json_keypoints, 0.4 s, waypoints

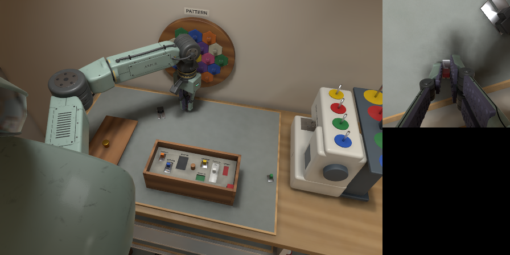R 807 -85 37, 0 0 -100, 37 93 0, 12. Base. Camera 70 -277 788, 64 15 -76, 23 -97 0
{"arm": {"points": [806.5, -85.9, 157.5, 800.7, -100.3, 37.4, 812.4, -70.7, 37.6]}, "base": [0.0, 0.0, 0.000]}

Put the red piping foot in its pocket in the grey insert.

{"arm": {"points": [806.2, -85.9, 164.4, 802.8, -94.8, 44.4, 810.4, -76.2, 44.4]}, "base": [-0.3, -0.4, 0.000]}
